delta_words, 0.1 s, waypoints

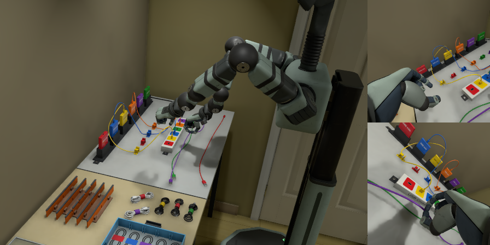R 118 865 1556, 0 100 2, -83 -1 55, 0, tips 16 34 91, 18 44 92, 5 37 55, -9 34 50. L -3 721 1369, 12 89 44, 97 -1 -25, 13, tips 13 -21 104, 13 -58 105, 5 -37 63, -8 -34 56. Base. Camera 945, 4 46 89, 100 -10 0

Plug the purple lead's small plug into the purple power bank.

R up 47 tipaway 3 ccw 13 tipleft 1 open 1t499506496i499494496m500501498r500501498 L right 1 tipaway 0 open 1t500501501i500500500m500501500r500500500 B500500500
